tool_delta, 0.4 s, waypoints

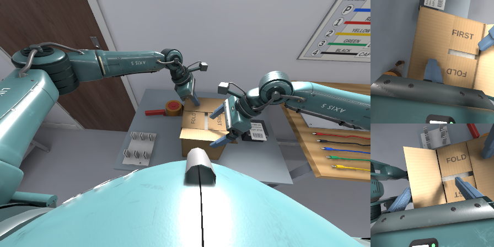R 98 371 262, -51 86 5, 10 0 100, 110. L 51 399 421, 47 88 -4, -11 2 -99, 0. Base. Head 5 52. Camera 683, 0 79 61, 100 0 0

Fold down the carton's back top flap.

R515559476500500500500 L498497502500500500500 B500500500 E500500
